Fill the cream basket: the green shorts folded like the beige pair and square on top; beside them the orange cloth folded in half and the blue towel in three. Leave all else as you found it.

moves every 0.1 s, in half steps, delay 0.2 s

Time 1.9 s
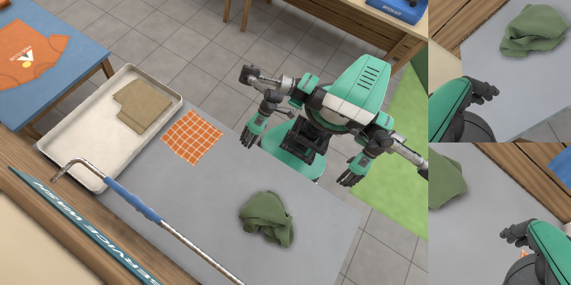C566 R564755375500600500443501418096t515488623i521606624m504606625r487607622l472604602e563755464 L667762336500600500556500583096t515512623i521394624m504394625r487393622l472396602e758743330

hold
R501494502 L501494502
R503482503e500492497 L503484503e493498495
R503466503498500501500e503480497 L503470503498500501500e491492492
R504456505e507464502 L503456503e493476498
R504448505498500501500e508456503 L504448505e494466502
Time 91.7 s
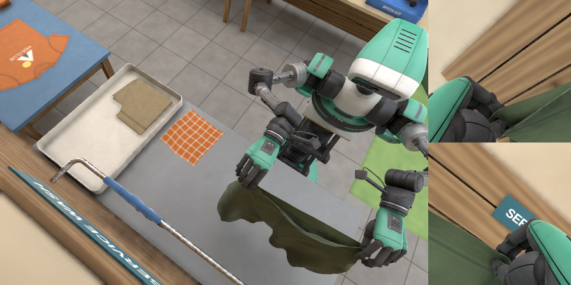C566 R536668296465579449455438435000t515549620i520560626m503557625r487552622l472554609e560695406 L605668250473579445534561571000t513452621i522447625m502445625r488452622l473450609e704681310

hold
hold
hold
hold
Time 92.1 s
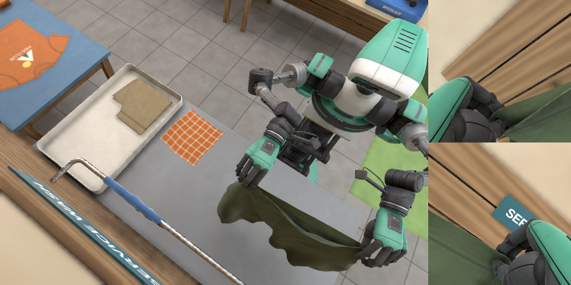C566 R536668296465579449455438435000t515549620i520560626m503557625r487552622l472554609e560695406 L605668250473579445534561571000t513452621i522447625m502445625r488452622l473450609e704681310

hold
hold
hold
hold
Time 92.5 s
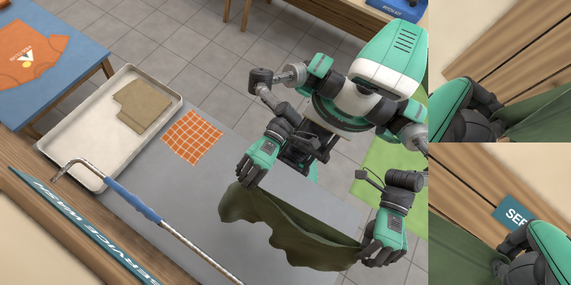C566 R536668296465579449455438435000t515549620i520560626m503557625r487552622l472554609e560695406 L605668250473579445534561571000t513452621i522447625m502445625r488452622l473450609e704681310

hold
hold
hold
hold
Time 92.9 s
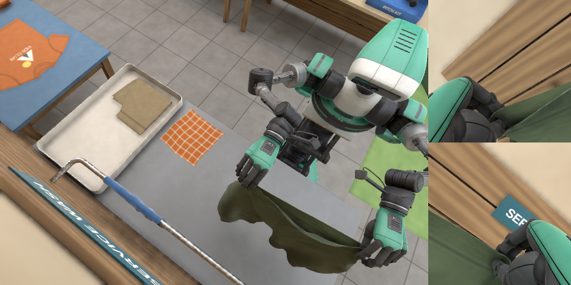C566 R536668296465579449455438435000t515549620i520560626m503557625r487552622l472554609e560695406 L605668250473579445534561571000t513452621i522447625m502445625r488452622l473450609e704681310

hold
hold
hold
hold
hold
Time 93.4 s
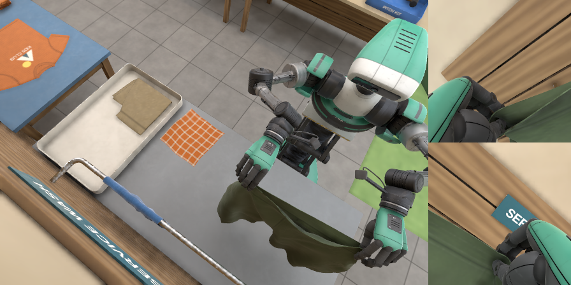C566 R536668296465579449455438435000t515549620i520560626m503557625r487552622l472554609e560695406 L605668250473579445534561571000t513452621i522447625m502445625r488452622l473450609e704681310

hold
hold
hold
R497500500 L500498497
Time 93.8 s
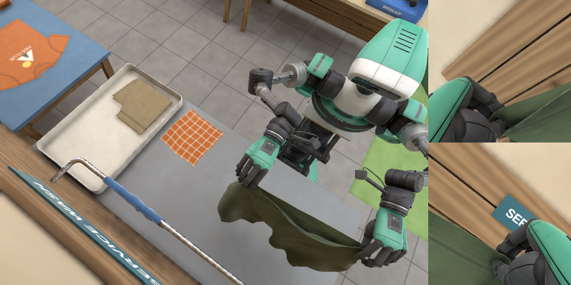C566 R536668296465579449455438435000t515549620i520560626m503557625r487552622l472554609e560695406 L605668250473579445534561571000t513452621i522447625m502445625r488452622l473450609e704681310

R493502495497500500500 L496500493497502500500
R489504488496498501500 L492502485496502501500
R486508481494498502500 L489506478494502502500
R482510473493498504500 L485508471493502504500
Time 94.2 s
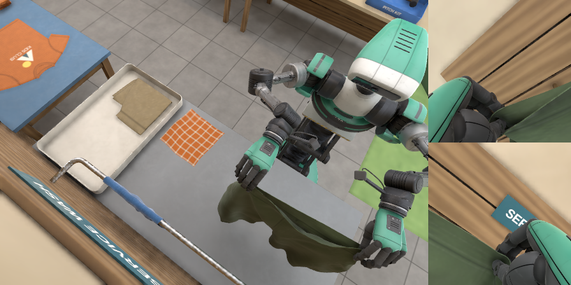C566 R535668296465578449456438436000t515549620i520560626m503557625r487552622l472554609e560695406 L604668249472578444535562570000t513452621i522447625m502445625r488452622l473450609e703682310

R478510469491498505500 L481510466491502505500
R475512466490498506500 L478512463490502506500
R473514463488498505500 L476514460490502506500
R471516461487496506500t505527484 L476514457487504506500
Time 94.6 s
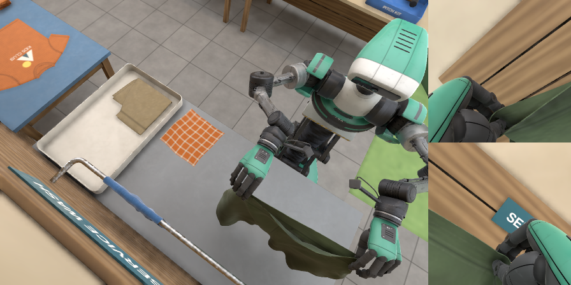C566 R530670288463574444459432439000t515549620i520560626m503556625r487552622l472554609e561697403 L599671242469574440534567566000t513452621i522447625m502445625r488452622l473450609e699685309

R471516461487496506500 L476516457487504506500e480516499
R471520461488496508500 L476518457487504506500e479518500
R473518463485498508500m501490495r500499500l500499500 L477518459485504508500e475518498
R474520464485498508500i500474489 L478522460487504509500
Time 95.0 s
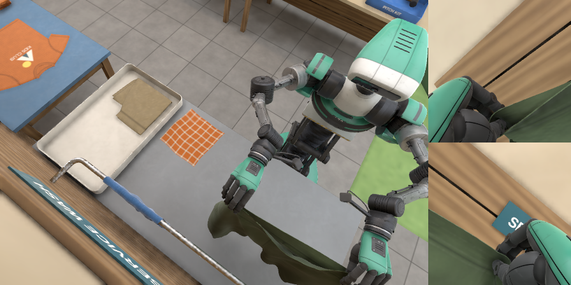C566 R525674281461568438463427443000t515549620i520560626m503557625r487552622l472554609e562699399 L594673234465568436533573560000t513452621i522447625m502445625r488452622l473450609e696687309

R477522467487496506500 L481520463488504508500
R481522472488496508500 L482520468487504506500
R483522478488498508500 L486520475487502506500
R487522485488498505500 L493522483488502508500
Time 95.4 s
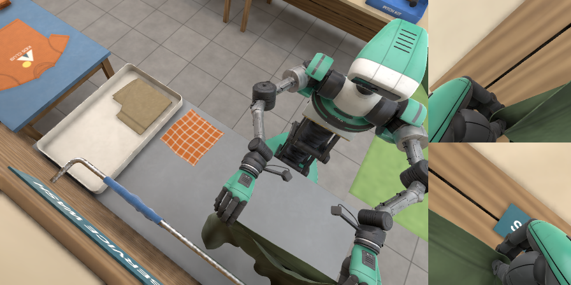C566 R520678272459559431470419449000t516549621i520560626m503556625r487551622l472553609e565703394 L589678225459560431531580551000t513452621i522447625m502445625r488452622l473450609e689693309

R491522492490498504500 L498522489491502505500
R497522500496498501500 L502522496497502503500
R502522506502500499500 L505522503502500499500
R506526513505500496500 L509524511505500496500
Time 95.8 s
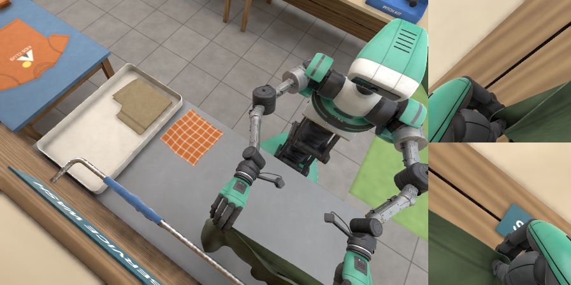C566 R518682269458554427473416453000t516549621i520560626m503556625r487551622l472553609e565706392 L587682223456554429529584546000t513452621i522447625m502445625r488452622l473450609e689696308

R507530517506500495500 L513528515506500495500
R511534522506500495500 L516532518507500496500e529504488
R513536523506500495500 L517534520507500496500e533502489
R514538525506500495500 L518536521507500496500e533504489
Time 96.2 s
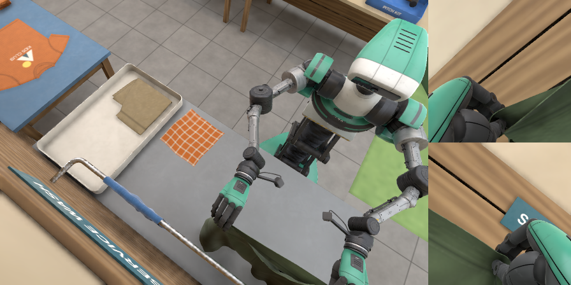C566 R520689272459558430471418450000t516549621i520560626m503556625r487551622l472553609e562711396 L589689225457559431531581549000t513452621i522447625m502445625r488452622l473450609e694698306

R515536527507498496500 L520536523506500495500
R517540528507498496500 L521538524506500495500
R517538528506500495500 L520536525507500496500
R515538529508500493500 L520536525507500496500
